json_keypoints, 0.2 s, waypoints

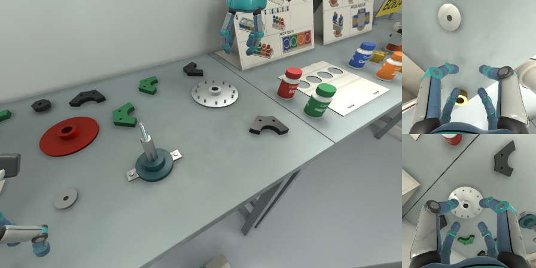R 505 -344 159, 0 -1 -100, -10 100 -1, 54, tips 0 -34 123, 33 0 124, 0 34 123, -33 0 124. L 293 162 48, 0 0 -100, 4 -100 0, 53, tips 0 33 123, 33 0 123, 0 -33 123, -33 0 123. Base. Head -29 47. Camera 146 -39 331, 60 -33 -73, -48 -88 0
{"right": {"points": [505.5, -343.4, 278.9, 508.9, -380.9, 159.1, 501.7, -307.2, 158.7], "thumb": [0.0, -33.5, 123.0], "index": [33.5, 0.0, 123.5], "middle": [0.0, 33.9, 123.4], "ring": [-33.5, 0.0, 123.5]}, "left": {"points": [292.8, 161.7, 168.3, 294.1, 125.0, 48.3, 291.4, 198.4, 48.3], "thumb": [0.0, 33.3, 122.9], "index": [33.4, 0.0, 123.2], "middle": [0.0, -33.5, 123.2], "ring": [-33.4, 0.0, 123.2]}, "base": [0.0, 0.0, 0.000], "head": [-0.501, 0.819]}

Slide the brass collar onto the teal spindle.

{"right": {"points": [505.3, -343.1, 279.2, 508.7, -380.6, 159.4, 501.5, -307.1, 159.0], "thumb": [0.0, -33.8, 123.7], "index": [33.8, 0.0, 123.6], "middle": [0.0, 33.8, 123.6], "ring": [-33.8, 0.0, 123.6]}, "left": {"points": [279.6, 184.2, 168.1, 281.0, 147.2, 48.1, 278.3, 221.1, 48.1], "thumb": [0.0, 33.5, 123.0], "index": [33.3, 0.0, 122.7], "middle": [0.0, -34.1, 122.7], "ring": [-33.3, 0.0, 122.7]}}
